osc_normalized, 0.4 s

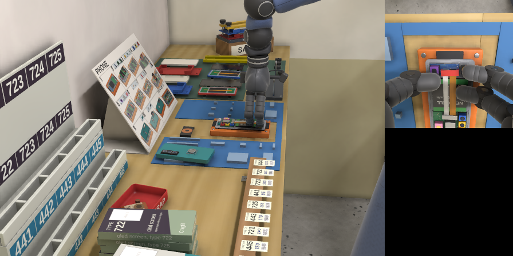R 730 -351 31, 2 -3 -100, -51 86 -3, 23, tips 0 -22 158, 15 26 160, -15 20 160. Camera -144 774 657, 65 -64 -41, -71 -70 -4

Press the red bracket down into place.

[-0.048, 0.044, 0.049, 0.039, 0.030, 0.027, 0.55, 0.000, -0.051, 0.000, 0.000, 0.023, -0.002, 0.000, 0.056, 0.001]
